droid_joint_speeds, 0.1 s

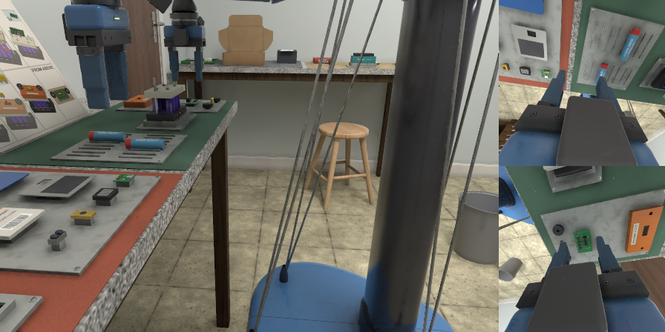R joints -9 -1 94 1 -92 -81, 421 -159 884, -1 1 -100, 100 1 -1, 52. L joints 9 -1 97 0 -96 -9, 423 273 906, 0 0 -100, 1 -100 0, 58. Torso joints 832. Base. Camera 156 806 1001, 10 -93 -35, -99 -11 0

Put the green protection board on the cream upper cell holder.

[0.21, 0.01, -0.32, 0.00, 0.31, -0.21, 0.45, 0.01, 0.00, -0.01, 0.00, 0.00, -0.01, 0.38, 0.000, 0.000, 0.000, 0.00]
